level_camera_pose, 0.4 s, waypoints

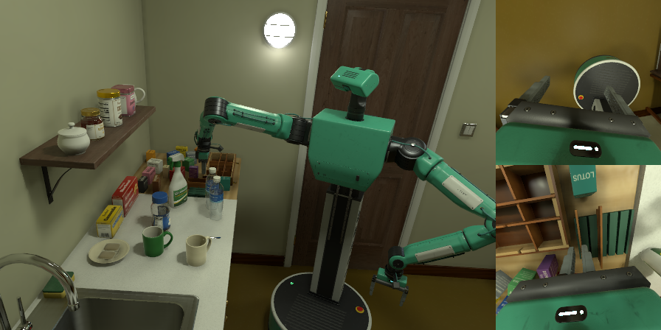R -195 812 1717, 0 100 0, 2 0 -100, 14. L 647 1065 1102, 0 100 0, -89 0 45, 110. Base. Camera 1804, 2 41 91, 100 -6 0
R451703679500600500502500400014 L662766525500600500411500545110 B500500500

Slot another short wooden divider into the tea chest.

R451716678500600499497499400014 L662766526
